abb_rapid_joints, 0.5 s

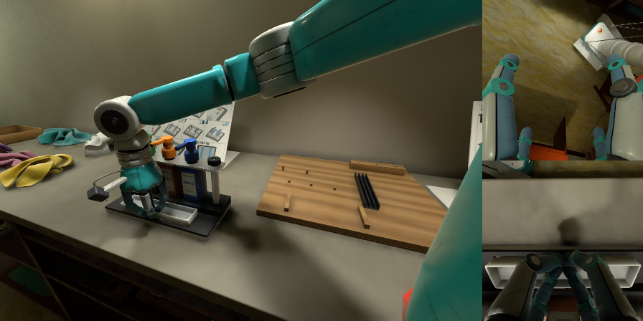R joints 71 33 -80 70 79 -75 73, 532 -175 838, 2 -5 -100, 94 -35 3, 2, tips 0 -8 123, 8 0 122, 0 8 123, -8 0 123. L joints 87 78 -45 116 -62 113 -25, 347 301 1217, 0 0 -100, 0 -100 0, 126, tips 0 73 123, 73 0 123, 0 -73 123, -73 0 123. Torso joints 484. Base. Head -46 23. Camera 141 -66 1114, 64 -66 -39, -72 -70 0
T_ROB_R: MoveAbsJ [71.1,33.0,-80.3,69.9,78.9,-75.4,72.7], vmax, fine, tool0;
T_ROB_R: g_MoveTo 2.1;
T_ROB_R: Set_thumb [0.0,-7.7,122.6];
T_ROB_R: Set_index [8.3,0.0,122.3];
T_ROB_R: Set_middle [0.0,7.8,123.0];
T_ROB_R: Set_ring [-8.0,0.0,122.7];
T_ROB_L: MoveAbsJ [86.8,78.5,-44.6,115.5,-61.6,112.8,-25.0], vmax, fine, tool0;
T_ROB_L: g_MoveTo 126.1;
T_ROB_L: Set_thumb [0.0,72.7,123.1];
T_ROB_L: Set_index [72.8,0.0,123.1];
T_ROB_L: Set_middle [0.0,-72.8,123.1];
T_ROB_L: Set_ring [-72.8,0.0,123.1];
Set_torso [484.5];
Set_base [0.0,0.0,0.0];
Set_head [-45.7,23.1];

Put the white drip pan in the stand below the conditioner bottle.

T_ROB_R: MoveAbsJ [71.9,33.8,-79.7,71.1,79.4,-76.7,73.0], vmax, fine, tool0;
T_ROB_R: g_MoveTo 0.0;
T_ROB_R: Set_thumb [0.0,2.8,115.8];
T_ROB_R: Set_index [-5.8,-2.0,113.6];
T_ROB_R: Set_middle [-2.0,-8.2,113.8];
T_ROB_R: Set_ring [7.0,-1.5,113.8];
Set_base [0.0,-0.1,0.0];
Set_head [-45.5,23.1];
